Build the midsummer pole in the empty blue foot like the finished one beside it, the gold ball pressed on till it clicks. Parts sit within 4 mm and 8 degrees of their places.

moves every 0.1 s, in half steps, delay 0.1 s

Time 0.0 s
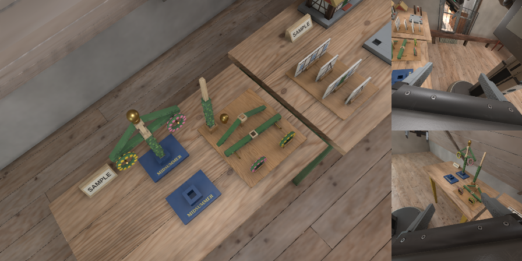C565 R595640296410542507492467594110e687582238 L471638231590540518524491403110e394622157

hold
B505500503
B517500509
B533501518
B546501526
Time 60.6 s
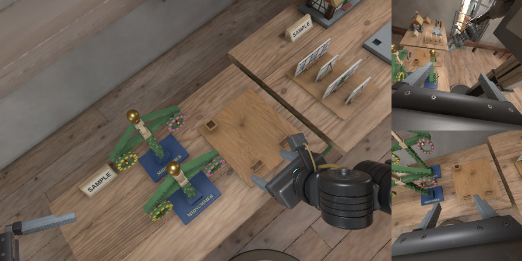C565 R524656298460578548578501563078e619624291 L444607252586540531538491408110e378591168

hold
hold
hold
hold
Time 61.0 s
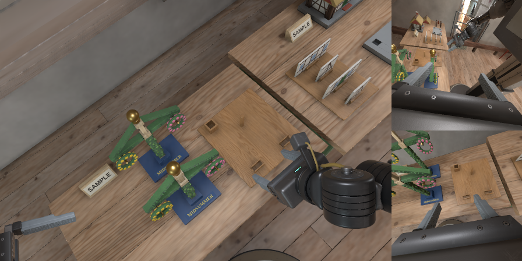C565 R524656298460578548578501563078e620624291 L444607252586540531538491408110e378591168

hold
hold
hold
hold
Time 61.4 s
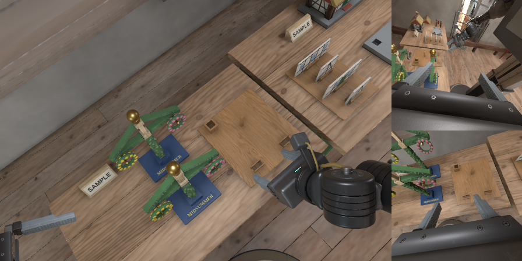C565 R524656298460578548578501563078e620624291 L444607252586540531538491408110e378591168

done
